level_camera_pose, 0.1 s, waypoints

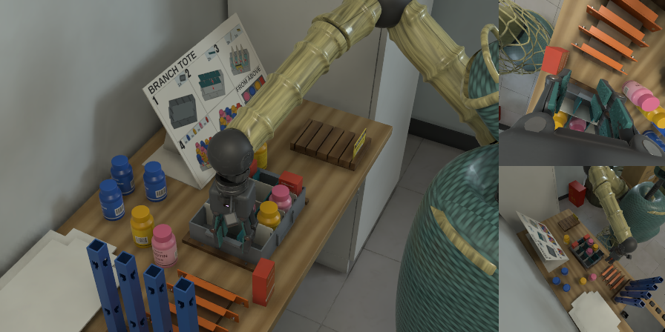R -40 1036 926, 1 100 0, -95 1 31, 48. Base. Camera 1187, -1 67 74, 100 1 0
R490759482501600500405501531048 B500500500

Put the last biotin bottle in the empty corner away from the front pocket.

R490759482502600500405502531048 B506500528
